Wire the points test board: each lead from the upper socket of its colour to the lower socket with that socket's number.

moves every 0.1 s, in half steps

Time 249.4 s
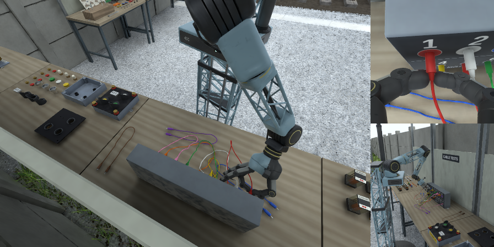C552 R560676300464577448417500556007t500483657i530614665m500513659r470616663e517530352

R499500504t500495502i500508494r500508494
Ri500506495m500501500
R503498502t500500501i500504497r500502498
Rt500501500
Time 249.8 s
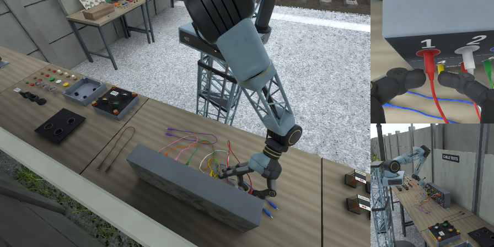C552 R560676300465578448418500557015t500479658i530623658m500518660r470624658e517530352

hold
R497500500
R498496503
R499476517502508497500t500501500
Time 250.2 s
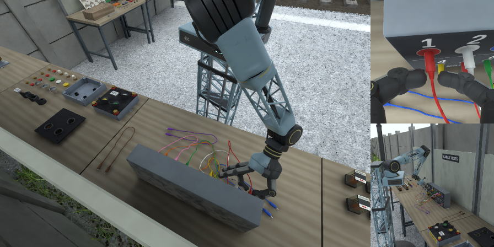C552 R560676300465578448417500557014t500480658i530625657m500518660r470624657e517529352

R502454534504518491500
R493444552507528488500
R480446568510532487500t500498500m500502500
R470454578511534489500t500495500m500505500
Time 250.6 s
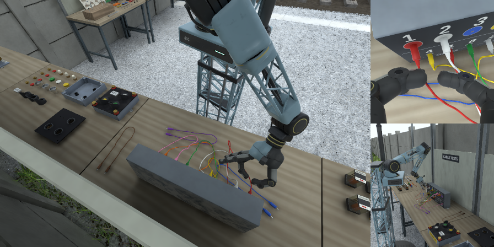C552 R559665311463583458429504570014t500481658i530625657m500518660r470624657e511520356

R461460584511536489500e445462526
R452468589510536490500m500503500
R443476590512536491500
R440484588510538493500
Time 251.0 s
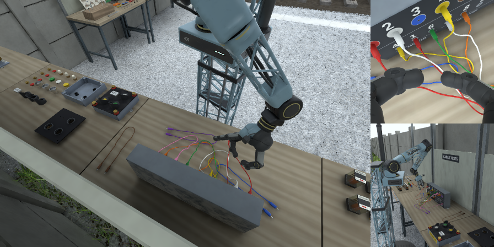C552 R549658329461588474450503586022t500476658i530625657m500522660r470624657e500511362

R439490587511538496500
R434492586511536499500
R430496585511536499500e439490527
R427502582510538500500
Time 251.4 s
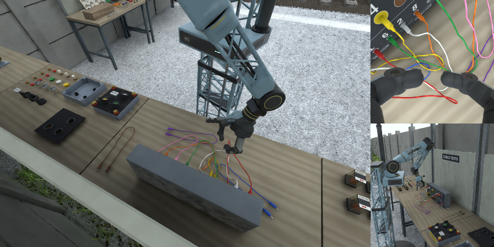C552 R535657348458590490474498597023t500476658i530625657m500522660r470624657e488507368

R424508580510538500500
R426512577509536502500
R424514576509536504500
R421518573510536507500e447512523
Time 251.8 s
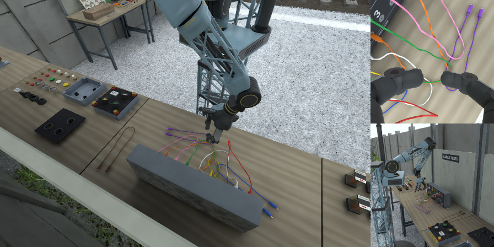C552 R519659365457590507501493600023t500476658i530625657m500522660r470624657e477507374

R419524569510536507500e446520521
R419530566508536509500e448524518
R420536562509536512500
R423544557509536512500
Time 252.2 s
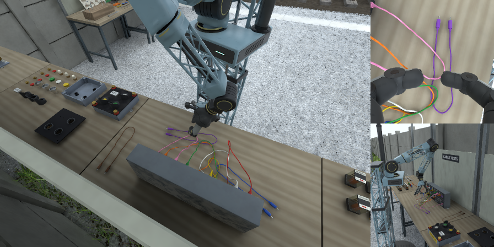C552 R502665380456586524528488595023t500476658i530625657m500522660r470624657e466512378

R423548552507536513500
R425558546508534516500
R427566540508532516500e468570496
R435576529507532518500e472584491
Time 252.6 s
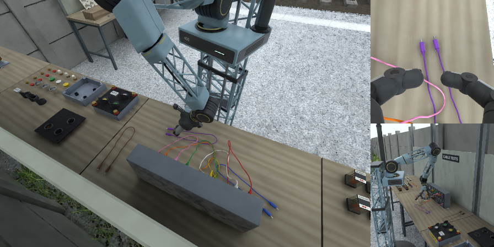C552 R486677390455580540553487584023t500476658i530625657m500522660r470624657e458523378

R441584521507528518500e481590485
R456586509505518514500e491588483
R472582501501508506500
R485568496499502502500
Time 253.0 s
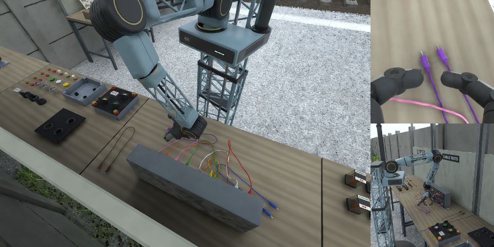C552 R476695393455574550566490574023t500476658i530625657m500522660r470624657e455542375

R492554497
R498530496
hold
hold
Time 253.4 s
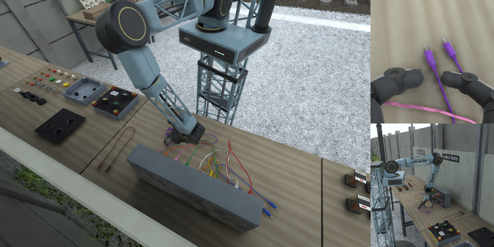C552 R475702392455574550566490574023t500476658i530625657m500522660r470624657e455548374

hold
hold
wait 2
R503500500
hold
